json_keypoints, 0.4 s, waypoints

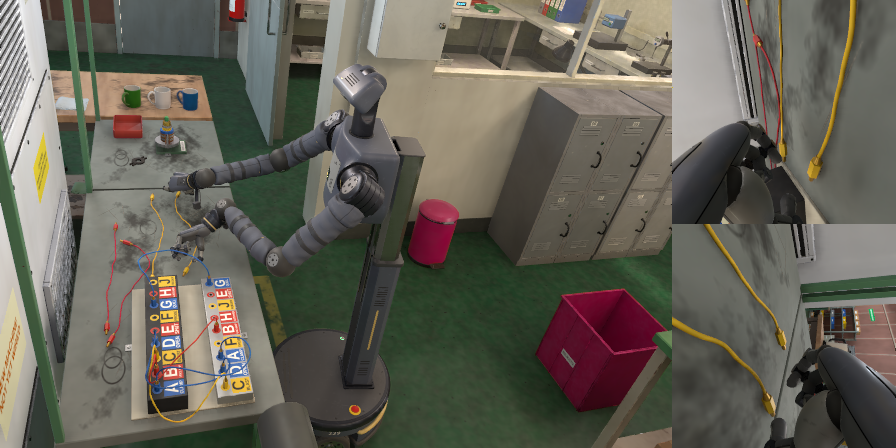R 645 -374 28, 0 -68 -73, 100 -6 6, 23, tips 17 21 106, 16 73 107, 7 43 74, -10 40 66, -21 39 59. L 581 82 39, 13 76 -64, -96 26 11, 22, tips 16 -21 106, 17 -73 108, 6 -44 74, -10 -40 66, -21 -39 60. Base. Camera 430 1573 1237, -18 -81 -55, -98 12 14
{"right": {"points": [644.5, -291.9, 115.2, 623.3, -372.8, 26.5, 666.0, -375.2, 28.9], "thumb": [17.0, 20.6, 106.1], "index": [16.5, 73.4, 107.4], "middle": [6.5, 43.5, 74.0], "ring": [-9.8, 40.0, 66.0], "little": [-21.5, 38.7, 59.3]}, "left": {"points": [564.9, -8.6, 115.5, 560.2, 87.8, 41.1, 600.9, 76.9, 36.5], "thumb": [16.3, -21.1, 105.9], "index": [16.8, -73.2, 107.6], "middle": [6.1, -43.7, 74.0], "ring": [-9.8, -40.0, 66.2], "little": [-21.3, -39.5, 59.7]}, "base": [0.0, 0.0, 0.000]}

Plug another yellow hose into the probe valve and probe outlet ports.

{"right": {"points": [676.2, -316.6, 115.8, 632.2, -402.7, 41.5, 674.6, -409.5, 36.9], "thumb": [16.9, 20.6, 106.0], "index": [16.2, 73.3, 107.4], "middle": [6.5, 43.4, 73.3], "ring": [-9.8, 40.2, 65.5], "little": [-21.4, 39.2, 58.7]}, "left": {"points": [565.0, -8.4, 115.6, 560.2, 87.9, 41.1, 601.0, 77.1, 36.5], "thumb": [16.3, -20.9, 106.0], "index": [16.8, -73.3, 107.7], "middle": [6.1, -43.7, 74.1], "little": [-21.2, -39.5, 59.8]}}
